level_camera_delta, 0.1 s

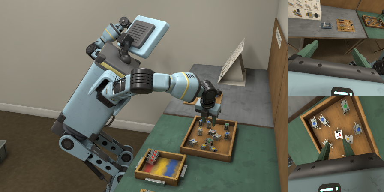R 310 703 1354, 16 93 32, 84 4 -55, 41. L 3 489 2208, 71 56 -43, -53 1 -85, 110. Base. Camera 791, 0 38 92, 100 1 0

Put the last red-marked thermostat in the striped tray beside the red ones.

R522510520499504496500 L500500500500500500500 B500500500
